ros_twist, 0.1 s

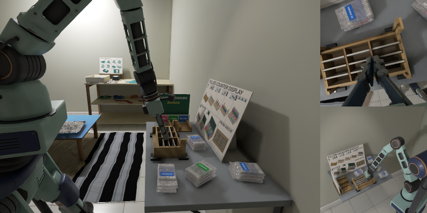R 499 69 71, 33 -5 -94, -24 -97 -3, 3. Base. Camera 260 -550 400, 31 91 -28, 95 -31 3

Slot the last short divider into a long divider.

twist: {linear: {x: 0.001, y: -0.002, z: -0.008}, angular: {x: 0.00, y: 0.00, z: 0.00}}
gripper: {position: 0.000}
cmd_vel: {linear: {x: 0.000, y: 0.000}, angular: {z: 0.00}}
